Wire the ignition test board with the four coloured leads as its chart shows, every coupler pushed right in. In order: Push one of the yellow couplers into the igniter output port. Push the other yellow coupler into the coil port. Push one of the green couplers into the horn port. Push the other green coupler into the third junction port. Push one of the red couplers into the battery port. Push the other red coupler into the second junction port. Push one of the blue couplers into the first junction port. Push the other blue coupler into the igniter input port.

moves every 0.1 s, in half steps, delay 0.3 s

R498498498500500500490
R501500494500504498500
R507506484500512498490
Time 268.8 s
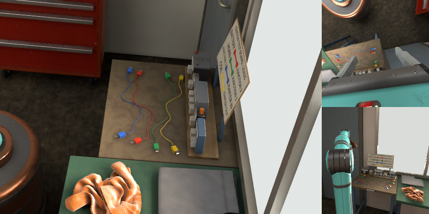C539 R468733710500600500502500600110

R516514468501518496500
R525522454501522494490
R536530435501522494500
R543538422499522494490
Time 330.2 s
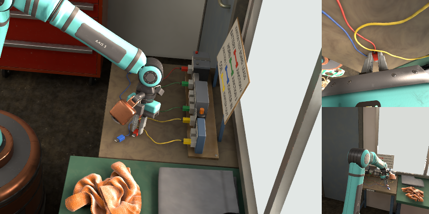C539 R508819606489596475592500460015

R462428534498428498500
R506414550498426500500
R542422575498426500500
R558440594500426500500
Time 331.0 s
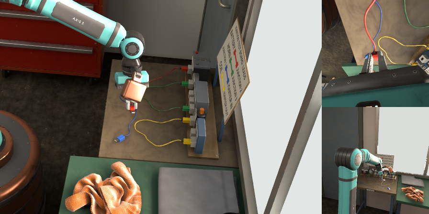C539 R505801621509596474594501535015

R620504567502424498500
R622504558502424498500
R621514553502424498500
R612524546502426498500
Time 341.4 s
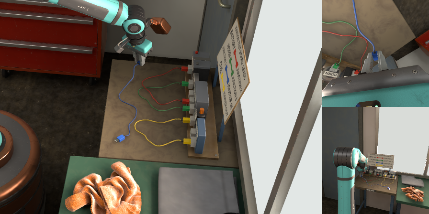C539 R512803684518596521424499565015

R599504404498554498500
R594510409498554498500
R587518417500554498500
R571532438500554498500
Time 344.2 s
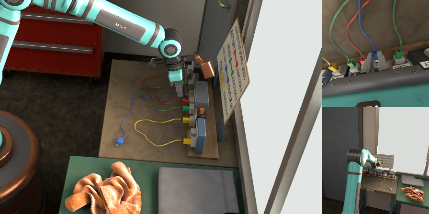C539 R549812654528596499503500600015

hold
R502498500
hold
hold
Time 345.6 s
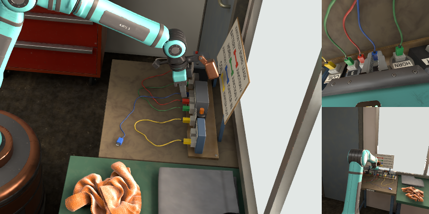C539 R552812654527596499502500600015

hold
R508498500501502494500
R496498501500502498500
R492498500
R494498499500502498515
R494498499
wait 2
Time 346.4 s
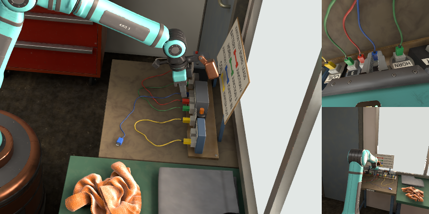C539 R552812654528596499503500600015

hold
hold
hold
R496486501500504500500
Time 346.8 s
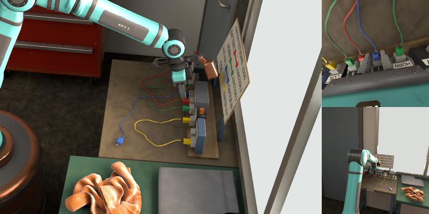C539 R551812654528596499503500600030

R489474498500512500500
R478458490500522500500
R465452477500534500500
R448456456500546500500
R431464435500558500500
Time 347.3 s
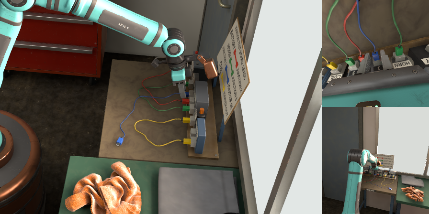C539 R550810654528596498506500600030

R421480416500564500500
R413488408500568500500
R413498404500568500500
R412500402500568502500
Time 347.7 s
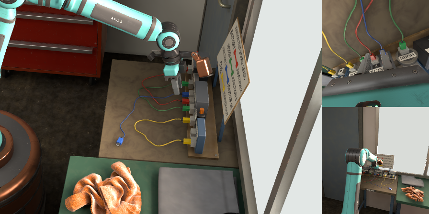C539 R542804647527596491532500595030

R412500402498568502500
R412500402498568502500
R410500402498568500500
R412500402498568500500
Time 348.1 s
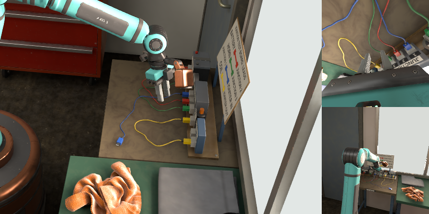C539 R528803631522596483565499576030

R412500400498568502500
R412500402498568502500
R412508402498568502500
R415516407500568500500
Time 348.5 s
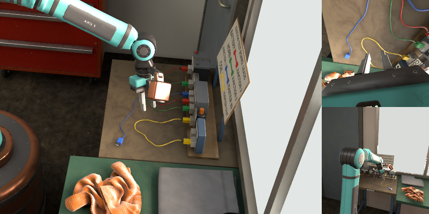C539 R514803616513596476589499546030

R429534423500568502500
R449548441500566502500
R468552466498560502500
R482548481498550502500
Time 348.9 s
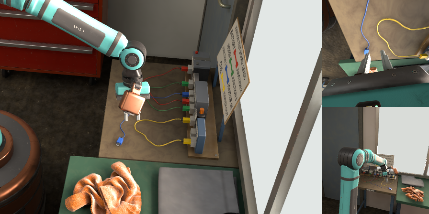C539 R500805600503596473600499509030

R491534494498536500500
R496522499500524500500
R498510500500514500500
hold
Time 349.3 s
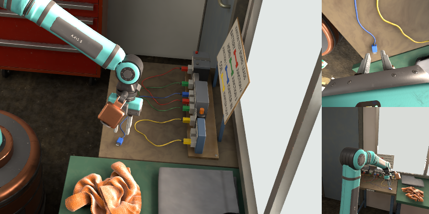C539 R495813594493596474597500476030

hold
hold
R500510502
R500520502
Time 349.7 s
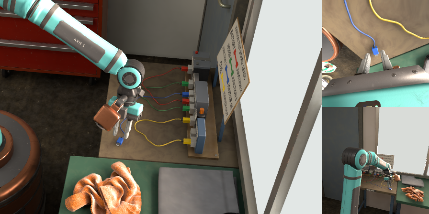C539 R495816594491596474595500468030

R500528500
R498526500
R496520501
R498512500
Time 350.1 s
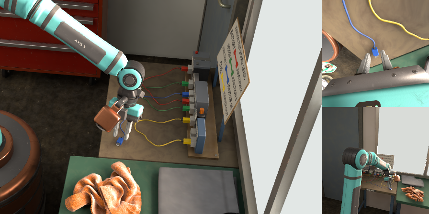C539 R495818594491596474595500468030

hold
hold
R498498502
R498498502500500500470
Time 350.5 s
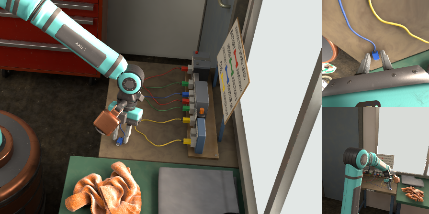C539 R495821594491596474595500468030

hold
hold
hold
hold
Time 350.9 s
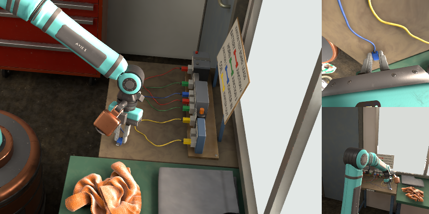C539 R495821594491596474595500468015

hold
R498486500500494500500
R500472500500484500500
R504452501500470500500
R513438503500456498500
R532434506500442498500
R549440508500432498500
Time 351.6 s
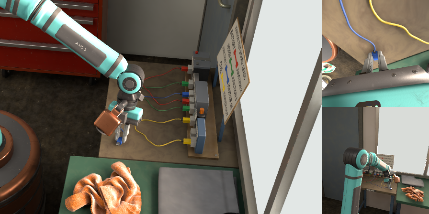C539 R495819594492596474596500473015

R568456511500426500500
R578472512500422500500
R584486511500422498500
R586496513500422498500
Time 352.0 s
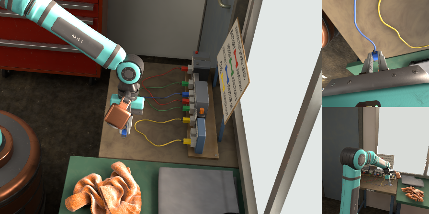C539 R501809595501596473600500505015

R586498513500422498500
R586500513500420498500
R586502513500420498500
R586502513502420498500
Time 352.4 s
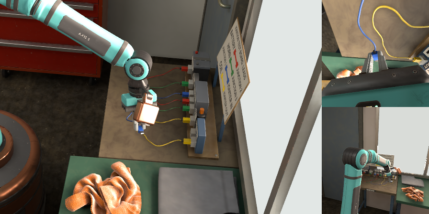C539 R514807596512596476588501547015

R586502513502422498500
R586504511502422498500
R580512510502426498500
R571518508500430498500
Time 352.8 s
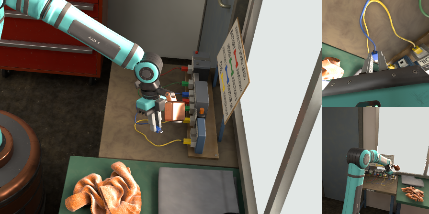C539 R529808598521596484559501581015

R557520507500440498500
R544514503500452498500
R529506502502468498500
R518500500502480498500
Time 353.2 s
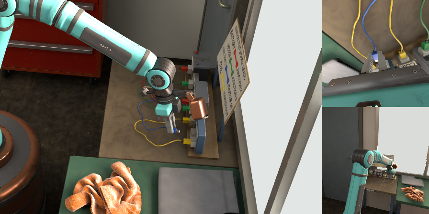C539 R542810600526596494521500598015

hold
R502498502500496500500
hold
hold
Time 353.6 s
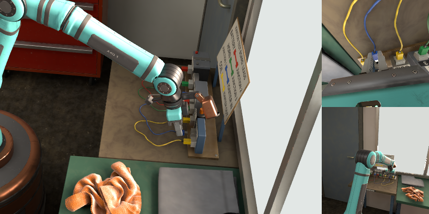C539 R547812600528596500502500600015

hold
R502496502
R508496500
R510496500
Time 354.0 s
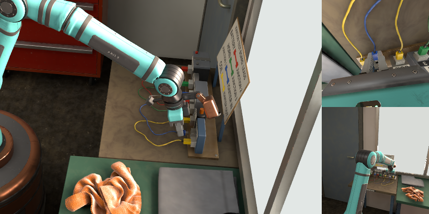C539 R547812600528596500501500600015

R512498500
R513498501
R513498501
hold
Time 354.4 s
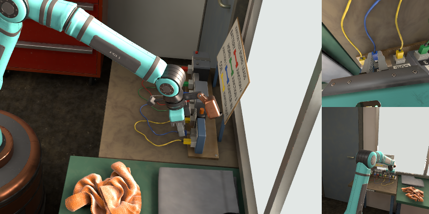C539 R549812600528596500501500600015

hold
hold
R510498500499500496500
R518498500
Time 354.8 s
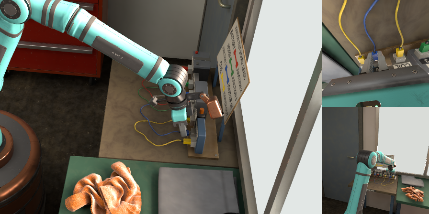C539 R550812600527596500501500600015

R525498501499500494500
R525498501
R520498500498500492500
R520498500
R520498500
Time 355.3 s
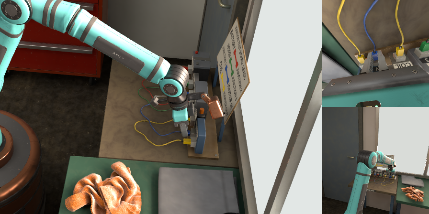C539 R552812600528596500501500600015

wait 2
R506498501499502494500
R496498501500502498500
R492498500
R494498501500500498515
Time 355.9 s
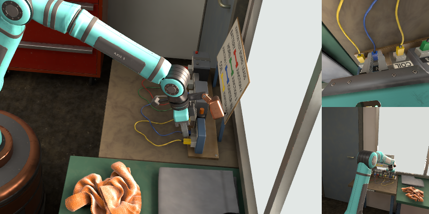C539 R552812600527596500501500600015

R494498501
hold
hold
hold
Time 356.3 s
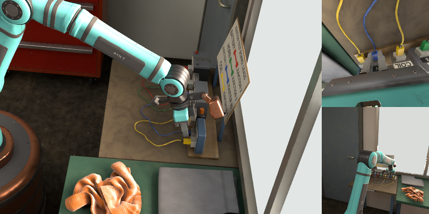C539 R552812600528596500501500600030

hold
hold
R496486501
R490472502
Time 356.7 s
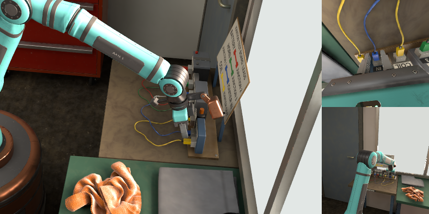C539 R551812600528596500501500600030

R480454502
R468440503500500500540
R457434501500500500540
R447432501500500500540
R441438500500500500540
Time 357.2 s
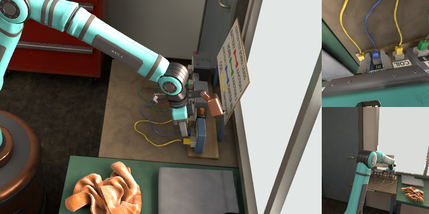C539 R549808600528596500501500600034

R435440501500500500525
R433444502
R431446502
R433448502
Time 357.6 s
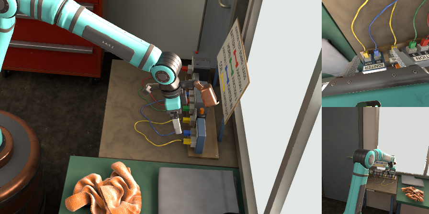C539 R541798600528596500501500600110

R433452502
R443458502
R457468501
R474480501
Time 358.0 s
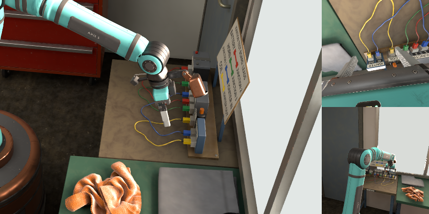C539 R530789600528596500501500600110

hold
hold
hold
hold
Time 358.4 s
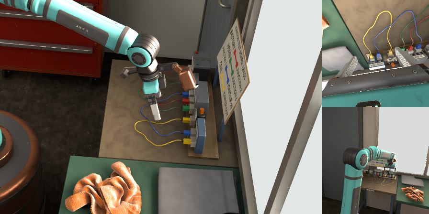C539 R524785600528596500501500600110

hold
hold
hold
hold
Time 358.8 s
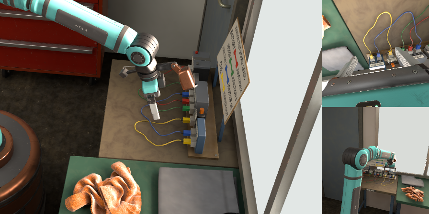C539 R524784600528596500501500600110

hold
hold
hold
hold
